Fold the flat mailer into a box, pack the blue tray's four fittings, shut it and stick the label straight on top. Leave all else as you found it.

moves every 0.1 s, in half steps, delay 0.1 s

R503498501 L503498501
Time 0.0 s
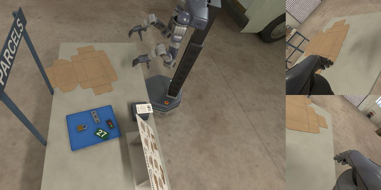C553 R523742588500600500403500525096t515488623i521606624m504606625r487607622l472604602e598739618 L537738495500600500597500475096t515512623i521394624m504394625r487393622l472396602e599743519

L503494498500504500500
L506488494500510500500
L506478487500518500500
L506468480498526501500e502480430
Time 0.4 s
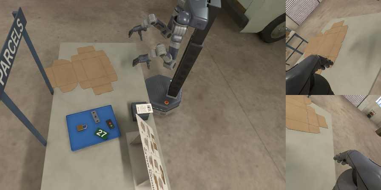C553 R523742588500600500403500525096t515488623i521606624m504606625r487607622l472604602e598739618 L537737494500600500595500470096t515512623i521394624m504394625r487393622l472396602e598743516

L509462477498530501500e515470414
L511462476500530500500e523462411
L509468480500526500500e520464428
R502500503 L506476487500520500500e511472450
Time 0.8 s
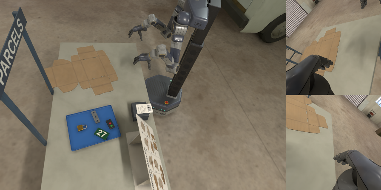C553 R523742588500600500403500525096t515488623i521606624m504606625r487607622l472604602e598739618 L538729489500600499587500450096t515512623i521394624m504394625r487393622l472396602e601737499

L503486493500512500500e503484472
hold
hold
L503498501
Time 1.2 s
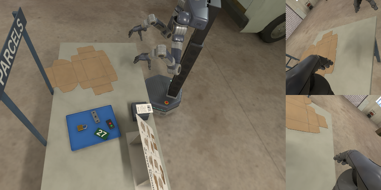C553 R523742588500600500403500525096t515488623i521606624m504606625r487607622l472604602e598739618 L539727488500600500583500444096t515512623i521394624m504394625r487393622l472396602e602733492

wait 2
B501501501
B505506505
L501498502 B513516513
B522526522
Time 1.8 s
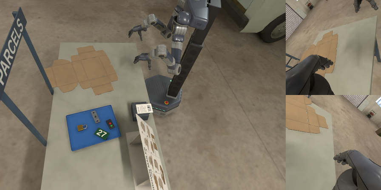C553 R523742587500600500403500524096t515488623i521606624m504606625r487607622l472604602e597739617 L539726487500600499583500444096t515512623i521394624m504394625r487393622l472396602e602733491

B529536530
B534543535
B537547539
B538548540
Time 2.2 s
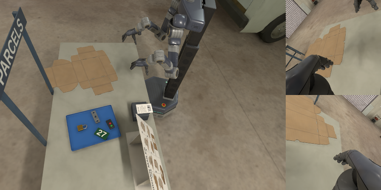C553 R507742566500600500401500516096t515488623i521606624m504606625r487607622l472604602e579739603 L532726468500600499587500452096t515512623i521394624m504394625r487393622l472396602e594733478

B537547540
B534544537
B530538532
B524530525
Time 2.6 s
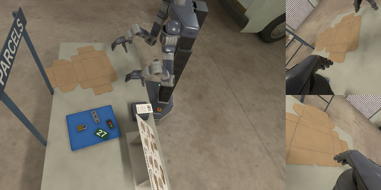C553 R489742535500600500400500504096t515488623i521606624m504606625r487607622l472604602e556739581 L525727440500600500593500462096t515512623i521394624m504394625r487393622l472396602e586733458

B517520517
B508510508
B507504506
B516504512
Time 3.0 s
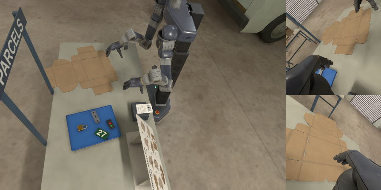C553 R481742519500600501400500498096t515488623i521606624m504606625r487607622l472604602e547739569 L523727427500600500595500468096t515512623i521394624m504394625r487393622l472396602e583733448

B530509523
B542514531
L487508492502500499500 B548517536
L492504495 B549517537
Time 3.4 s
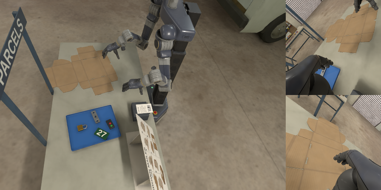C553 R473742511500600500400500492096t515488623i521606624m504606625r487607622l472604602e533739563 L520726420500600499596500473096t515512623i521394624m504394625r487393622l472396602e577733444

B543515533
B533511525
B519506515
hold
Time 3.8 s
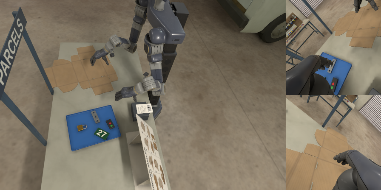C553 R456742491501600501402501483096t515488623i521606624m504606625r487607622l472604602e513739550 L511727406500600500599500483096t515512623i521394624m504394625r487393622l472396602e568733437

hold
hold
hold
hold
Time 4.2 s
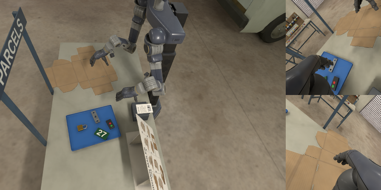C553 R457742490500600500402500482096t515488623i521606624m504606625r487607622l472604602e511739549 L513726406500600500599500484096t515512623i521394624m504394625r487393622l472396602e568733436

hold
hold
hold
hold
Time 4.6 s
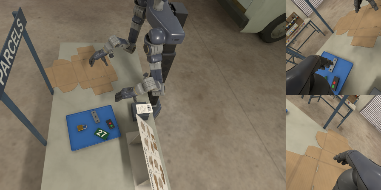C553 R455742490500600500402500482096t515488623i521606624m504606625r487607622l472604602e511739549 L512727405500600500599500484096t515512623i521394624m504394625r487393622l472396602e567733436

hold
R496502517498492501500 L481504508
R490506533497484502500 L458508513
R484510553495476503500 L435512521503502501500
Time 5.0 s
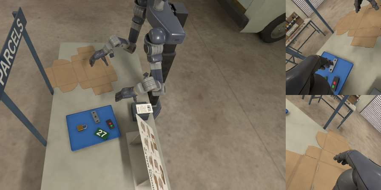C553 R455742491500600500402500479096t515488623i521606624m504606625r487607622l472604602e511739550 L510727406500600500599500484096t515512623i521394624m504394625r487393622l472396602e567733436

R481510567496468505500 L418516527
R479510574494464506500 L408520531502502503500
R479510574494464506500 L408520534
R479508574494464506500 L408522538502500503500e471504495
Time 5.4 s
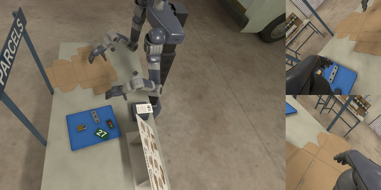C553 R451745504497600496409496458096t515488623i521606624m504606625r487607622l472604602e517743562 L493731411499600502598501483096t515512623i521394624m504394625r487393622l472396602e560734435

R479508574494464506500 L410524542503500505500
R480508575494464506500 L412524548502500506500
R480510575494462506500 L416524554500500507500
R477512575493462504500 L421526558499500510500
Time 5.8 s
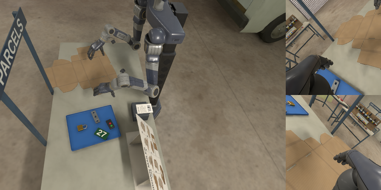C553 R446747519495599491424490436096t515488623i521606624m504606625r487607622l472604602e522744570 L473736420497600504598503482096t515512623i521394624m504394625r487393622l472396602e553735434

R477512575493462504500 L424528563500500512500
R479516574494462506500 L429532567500498512500
R479520574494464506500 L433534570500498512500e485514529
R479524574494464506500 L434536571499498513500
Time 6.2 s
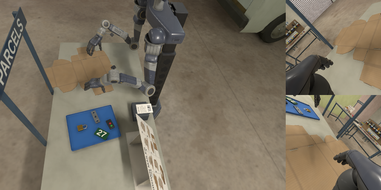C553 R441750535494599484445484418096t515488623i521606624m504606625r487607622l472604602e520744569 L456743433490599504598510483096t515512623i521394624m504394625r487393622l472396602e547738439

R477528572494462506500 L436538570499498513500
R478534569494464506500 L436540570499500510500
R480540565496468505500 L435542566499500510500
R485544550498474504500 L437544560499498510500
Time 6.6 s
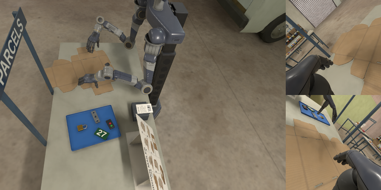C553 R436756550495597478470478407096t515488623i521606624m504606625r487607622l472604602e509743569 L441751448483598504597517483096t515512623i521394624m504394625r487393622l472396602e543740445

R492544532498482504500 L441546553501498509500
R498538516 L457546537500500507500
R501528504 L474546522502500506500
R503516501503500501500 L488538510
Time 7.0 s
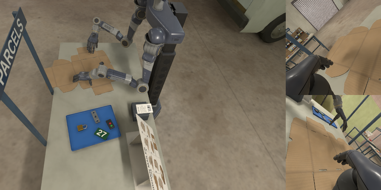C553 R434765558496597475484475405096t515488623i521606624m504606625r487607622l472604602e504741571 L428761460478597503596523483096t515512623i521394624m504394625r487393622l472396602e539740446

L498526501
L502512499
L502504499
hold
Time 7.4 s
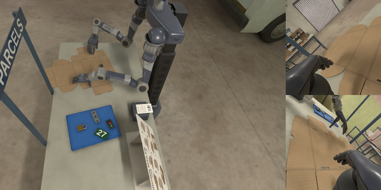C553 R434768558496597476484476404096t515488623i521606624m504606625r487607622l472604602e505741571 L427767461476597504596524484096t515512623i521394624m504394625r487393622l472396602e539741448

hold
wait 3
R503496501 L504496499
hold
hold
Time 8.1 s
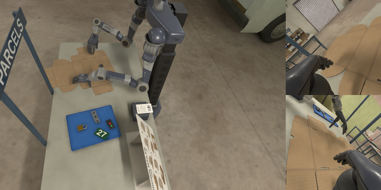C553 R434767558496597476484476404096t515488623i521606624m504606625r487607622l472604602e505741571 L427767461476597504596524484096t515512623i521394624m504394625r487393622l472396602e539741448

hold
R500510500 L500510500
R499522498 L500520500e502498496
R500522500 L500522500
R500516500 L501516497
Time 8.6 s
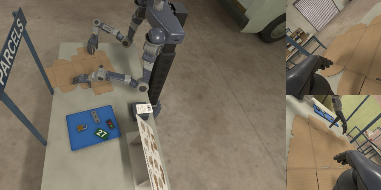C553 R434770558496597476484476404096t515488623i521606624m504606625r487607622l472604602e505741571 L427769461476597504596524484096t515512623i521394624m504394625r487393622l472396602e540741448

R500510500 L503512501
R503506501 L503508501
R503502501
hold
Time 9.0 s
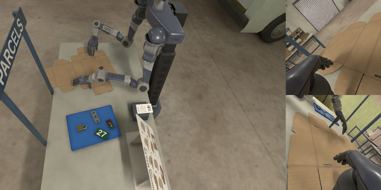C553 R433772558496597476484476404096t515488623i521606624m504606625r487607622l472604602e506742571 L427772461476597504596524484096t515512623i521394624m504394625r487393622l472396602e540741449

hold
R506500494 L501500502
R512500490 L498500501
R521500489 L495498496
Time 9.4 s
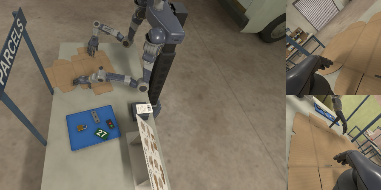C553 R434772557496597476484476404096t515487623i521606624m504606625r487607622l472604602e506742571 L427773461476597504596524484096t515513623i521394624m504394625r487393622l472396602e540741449

R529500486 L491498489
R536500482 L489500483
R542500480 L488500482
R545500478t502501501 L486498483
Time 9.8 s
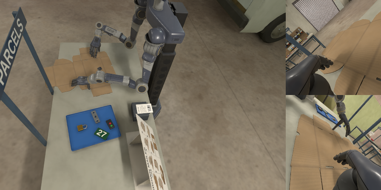C553 R440772554496597477484476404096t514487623i521606624m504606625r487607622l472604602e512743571 L424772458476597504596524484096t515513623i521394624m504394625r487393622l472396602e538740446

R547500477 L485500481
R544500476 L486500483
R542500477t502502501 L487498484t501499500
R536500479 L490498488
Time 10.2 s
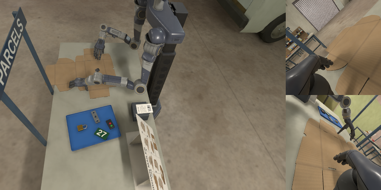C553 R450772549496597477484476404096t515487623i521606624m504606625r487607622l472604602e523745571 L421772455476597504596524484096t515513623i521394624m504394625r487393622l472396602e535738442

R530500483 L492498491
R521500489 L494500494
R515500493 L498500497
Rt501502501 L501498497t500499501
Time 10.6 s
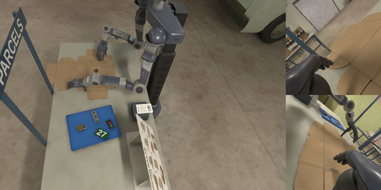C553 R455772546496597477484476404096t515487623i521606624m504606625r487607622l472604602e531745573 L419772453476597504596524484096t516513623i521394624m504394625r487393622l472396602e533737440

R502496499 L502496499
R502486499 L500486500
R501472502 L501472502
R501458502t499500500 L503454501t500501500
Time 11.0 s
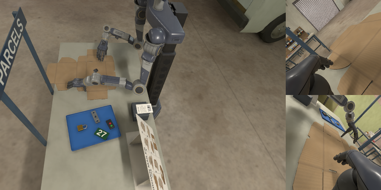C553 R456770545496597476484476404096t516489623i521606624m504606625r487607622l472604602e531745573 L419771452476597504596524484096t515511623i521394624m504394625r487393622l472396602e533737440

R501450502t499499500 L503448501
R503466501 L503466501
R501488502 L501488502
R501498502
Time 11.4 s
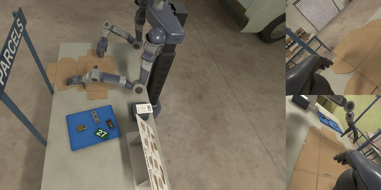C553 R456763545496597476484476404096t515488623i521606624m504606625r487607622l472604602e529745572 L419763452476597504596524484096t515513623i521394624m504394625r487393622l472396602e531736438

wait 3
Lm500501500
Li498500500m500515500r500508501l500501501
Li496500500m500547485r500538496l502520507
Li495500500m501556465r502563471l505552499
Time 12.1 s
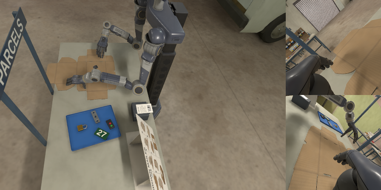C553 R456763545496597476484476404096t515488623i521606624m504606625r487607622l472604602e529745572 L419763452476597504596524484096t515512623i521394624m504397625r487394622l472396602e531736438

Li496500500m502544453r502555450l507563472
Lm502519463r502529450l505543453
Lr501507474l502516460
Lm501501493r501501494l500501483
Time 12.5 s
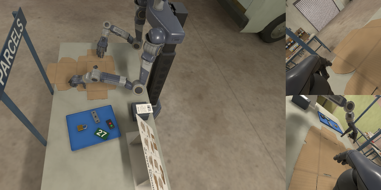C553 R456763545496597476484476404096t515488623i521606624m504606625r487607622l472604602e529745572 L419763452476597504596524484073t515512623i516395624m506455581r489460577l479461581e531736438

Lr501500498l501500497
Rm500499500 Lr500499496l501499496
Ri498500500m500485500r500492501l500499501
Ri496500500m500453485r500462496l502480507 Ll500499497
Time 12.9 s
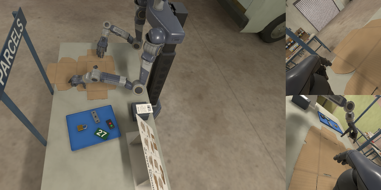C553 R456763545496597476484476404096t515488623i521606624m504606625r487607622l472604602e528745572 L419763452476597504596524484072t515513623i515395624m506456574r490460568l479461563e531736438

Ri495500500m501444465r502437471l505448499 Ll500500499
Ri496500500m502456453r502445450l507437472
Rm502481463r502471453l505457453
Rr501494474l502484460
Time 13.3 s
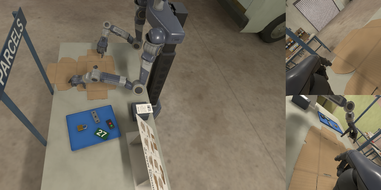C553 R456763545496597476484476404074t515488623i516605624m505549594r489546596l476554602e528745572 L419763452476597504596524484072t515513623i515395624m507456574r490460566l479461559e531736438

Rm501498493l500499483
Rm500499498r501500498l501500497
Rt500502501i500497501r500500495l501500496 Lt500499500i500503501
R496498501t500513501i500486501 L503496501498504501500t500491502i500514502
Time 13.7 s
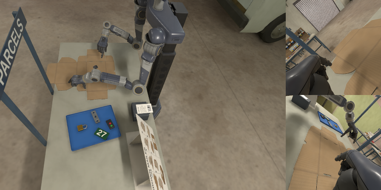C553 R456763545496597476484476404071t515488623i515605624m506543574r490540570l478538563e529745572 L419763452476597504596524484072t515513623i515395624m507456574r490460566l479461559e531736438

R487496499500498500500t500516501i500484499 L506496501497510499500t500488501i500516499
R476496499502494499500t500513501i500486496 L508494502499520498500t500486500i500514496e494484473
R467494500503492501500i500488485 L508494502499528498500t500488495i500511487
R458492498503490501500i501488484 L508494502498534497500t500489490i501512484
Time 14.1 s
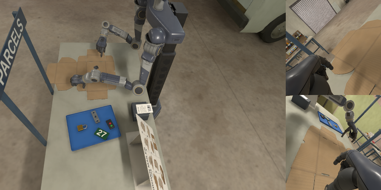C553 R453762545497597477486476404049t515502626i516589623m506543574r490540566l479539559e524745572 L420762453477597505594524476052t515501624i516411624m507456574r490460566l479461559e531734436

R451490498503488501500i500493489 L512494504498536497500t500488483
R445488500504486499500t500503494i500497495 L512490504498536497500t500493489i500503494
R443486501506486501500t500508488 L511488502498536497500t500495492i500500499
R442486499504486502500t500512483e425476487 L509488503499536498500t500498498i500501499
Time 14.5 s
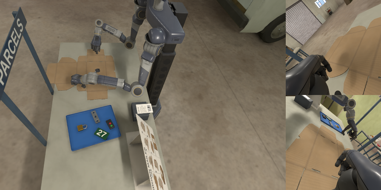C553 R442760545499598479495479402041t516504624i516577609m506543574r490540566l479539559e510742570 L422761453481598509585521452032t516486610i516423608m507456574r490460566l479461559e528730429

R442490499503488501500t500509489i500499499 L510490505499536498500t500495499i500505499m500500498r500500498l500500499
R442492499504488499500t500505503i501494498m500500498r500501499l500501499 L510492505498536497500t500499500i500502500m500501500r500500499l500501500
R442496499506486501500t500496504i500501500m500501500r500501500l500501500 L512492504498536497500t500499499i500499500r500500501
R442500499504486502500t500499498i500500501m500501500 L511492502499536498500m500500501r500500501l500500501
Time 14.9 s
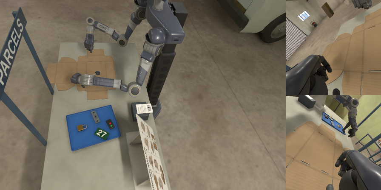C553 R429758545501598482505482402028t516516611i516575607m506543574r490540566l479539559e494737568 L424759454486598512569519430026t516482608i516426607m507456573r490460565l479461559e523725425

R445504500503488501500t500506494i501497499m500500499r500500499l500500499 L509494503497536499500
R451510501503490501500t500514494i501489497m500500497r500500497l500500497 L509498503496536498500e465470490
R458516501504492502500t500500496i500502500m500499500r500500501l500499501 L509502503498536497500e461468492
R468522502504494502500t500496498i499506502m500500502l500500501 L509506503498536497500
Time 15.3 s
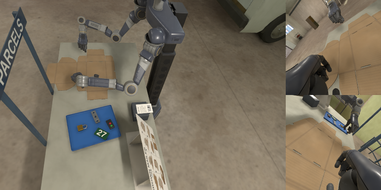C553 R417760545503599485514484402022t516520609i517571606m506544573r490540565l478540558e481729569 L426758454490599513548516414028t516483607i516423607m507456574r490460566l478461560e516719423

R476528504501496502500t500493498r500500502 L509508503498534497500
R483530504l501500501 L507514500499530498500
R491532504 L504526499499524498500
R497530502 L501538497499516498500
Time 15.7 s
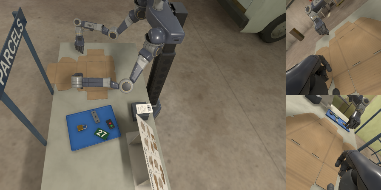C553 R410766545503599486518486403028t516517607i516577608m506544574r490540566l478539559e476724571 L427760455496599514525515404028t516483607i516423607m507456574r490460566l478461560e509714423

R499526503 L497548495
R499518503 L497546495498502501500
R498514501 L498536497
R500508500 L499522498
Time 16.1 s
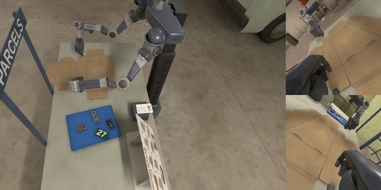C553 R409772546503599486517486403028t516517607i516577608m506544574r490540566l479539560e475724571 L427770454498599514518514403028t516483607i516423607m507456574r490460566l478461560e504714427

L500508500500500500500
hold
hold
R503500501 L503500501
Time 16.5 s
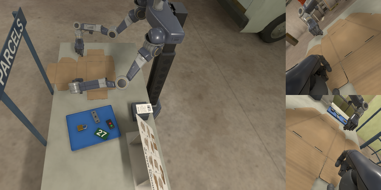C553 R409773546502599486517486403028t516517607i516577608m506544574r490540566l479539560e475723571 L426773453497599514518514403028t516483607i516423607m507456574r490460566l478461560e503714428

R502512499500498500500 L504512502
R502522496 L503522505
R502522496 L503522505
R502518496 L501516504
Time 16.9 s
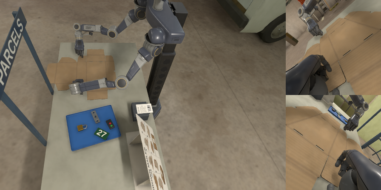C553 R409776545503599486518486403028t516517607i516577608m506544574r490540566l479539560e474723572 L426776454498599514518514403028t516483607i516423607m507456574r490460566l478461560e503714429

R505512497 L501510504
R503506498 L502506503
R503504498 L502504503
R503504498 L502502503
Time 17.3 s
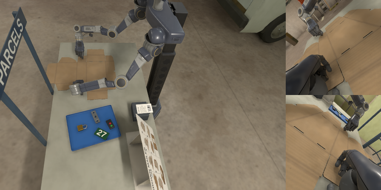C553 R409779545503599486518486403028t516517607i516577608m506544574r490540566l479539560e474723572 L426779454497599514518514403028t516483607i516423607m507456574r490460566l478461560e502715430

L502502503
hold
hold
R504502495 L502500506
R505500490 L501500509
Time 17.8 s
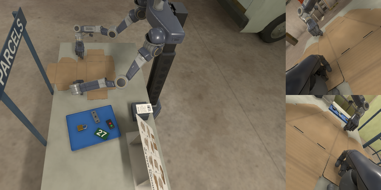C553 R409779544502599487518486403028t516517607i516577608m506544574r490540566l479539560e474723571 L426779455497599513518514403028t516483607i516423607m507456574r490460566l478461560e502715430

R507500488 L500500512
R505500490 L500500512
R505500492 L500500512
R504498495 L501498509
